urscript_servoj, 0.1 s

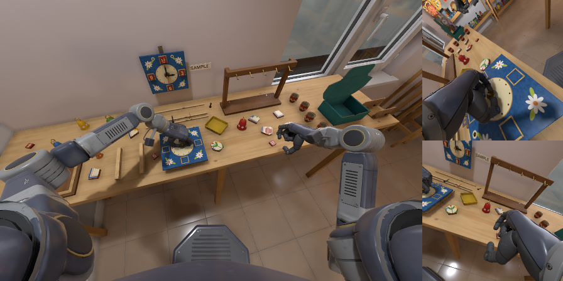R joints 81 30 -59 111 58 -87 -3, 434 -267 991, -1 34 -94, 98 17 6, 19, tips 17 23 107, 17 71 107, 6 43 74, -9 40 66, -21 39 59. L joints 46 65 -93 76 98 -61 -62, 491 131 887, 0 1 -100, -9 100 1, 7, tips 19 -32 105, 18 -63 107, 6 -45 62, -10 -42 56, -22 -42 51. Torso joints 637. Base. Head 0 55. Camera 104 0 1488, 57 0 -82, 0 -100 0
servoj([1.4116, 0.5291, -1.0337, 1.9452, 1.0099, -1.5199, -0.0524]) # right
rq_move(205) # right
set_thumb([0.017, 0.023, 0.107]) # right
set_index([0.017, 0.071, 0.107]) # right
set_middle([0.006, 0.043, 0.074]) # right
set_ring([-0.009, 0.040, 0.066]) # right
set_little([-0.021, 0.039, 0.059]) # right
servoj([0.8036, 1.1350, -1.6248, 1.3343, 1.7152, -1.0708, -1.0886]) # left
rq_move(238) # left
set_thumb([0.019, -0.032, 0.105]) # left
set_index([0.018, -0.063, 0.107]) # left
set_middle([0.006, -0.045, 0.062]) # left
set_ring([-0.010, -0.042, 0.056]) # left
set_little([-0.022, -0.042, 0.051]) # left
set_torso([0.637])
set_base([0.000, 0.000, 0.0000])
set_head([-0.0024, 0.9586])

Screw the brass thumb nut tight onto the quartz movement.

servoj([1.4111, 0.5293, -1.0338, 1.9426, 1.0101, -1.5189, -0.0538]) # right
rq_move(204) # right
set_index([0.017, 0.071, 0.108]) # right
servoj([0.6089, 1.1706, -1.5589, 1.0709, 1.8639, -1.3611, -1.5871]) # left
rq_move(245) # left
set_thumb([0.019, -0.033, 0.105]) # left
set_index([0.018, -0.062, 0.107]) # left
set_middle([0.007, -0.045, 0.062]) # left
set_ring([-0.010, -0.042, 0.057]) # left
set_little([-0.021, -0.042, 0.050]) # left
set_base([0.000, 0.000, -0.0004])
